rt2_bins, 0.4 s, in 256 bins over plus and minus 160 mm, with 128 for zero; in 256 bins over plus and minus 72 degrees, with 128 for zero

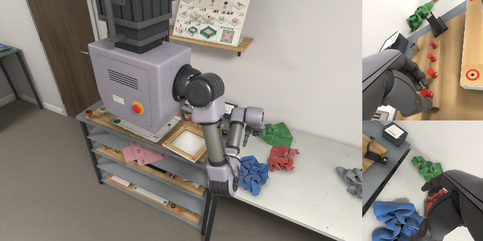R 381 -329 253, -8 0 -100, 100 0 -8, 96, tips 15 -12 123, 26 106 124, 5 106 125, -11 40 66, -27 38 59. L 589 148 38, 12 -1 -99, -58 81 -8, 20, tips 14 -30 124, 22 -65 125, 5 -65 125, -11 -40 66, -27 -38 60. Base. Camera -526 -490 1019, 67 42 -61, 54 -84 2

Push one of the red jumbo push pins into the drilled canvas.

0 128 128 128 128 128 128 0 128 128 128 128 128 128 128 128 128 128 128 128 128 128 128 128 128 128 128 128 128 191 128 128 128 128 128 128 128 128 128 128 128 128 128 128 128 128 128 128
